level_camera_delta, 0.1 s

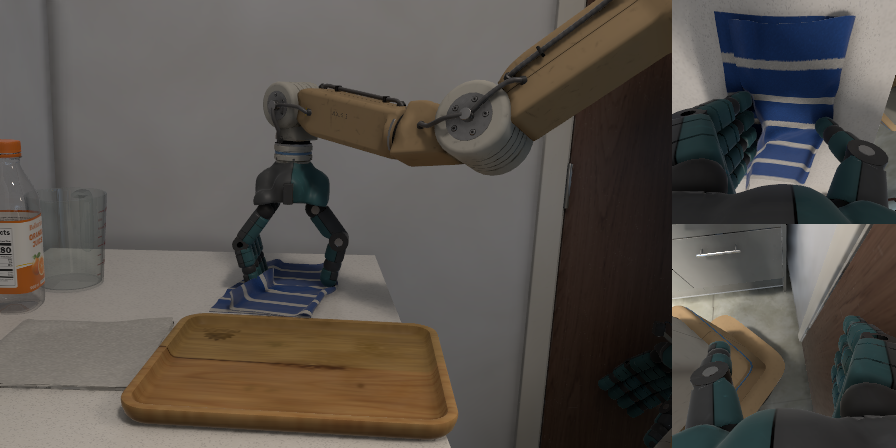R 616 624 1245, -66 75 4, 9 3 100, 156, tips 0 -96 181, 43 93 184, 14 93 184, -14 93 184, -43 93 184. L -62 309 1076, 1 100 0, 100 -1 -4, 90, tips 0 61 180, 43 -55 184, 14 -55 184, -14 -55 184, -43 -55 184. Camera 1245, 1 21 98, 100 -3 0

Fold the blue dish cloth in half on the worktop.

R500500500500500500500 L497503500500500501515t500511500i500494500m500496500r500495500l500495500
